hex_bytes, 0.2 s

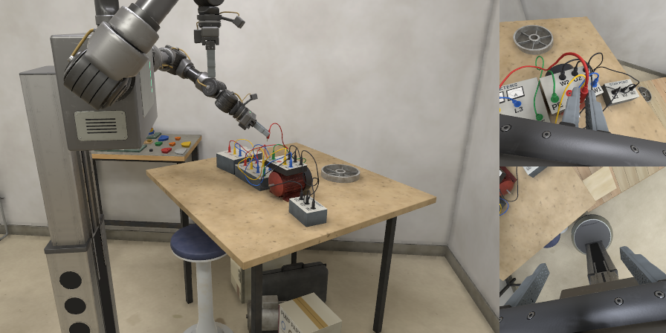R -112 126 1184, 0 100 0, 10 0 -99, 110. L 68 422 1598, 78 62 -3, -3 -2 -100, 10. Base. Camera 709, 0 34 94, 100 0 0

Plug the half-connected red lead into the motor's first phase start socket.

80080080080080080000081A829906822969819FFF800800800
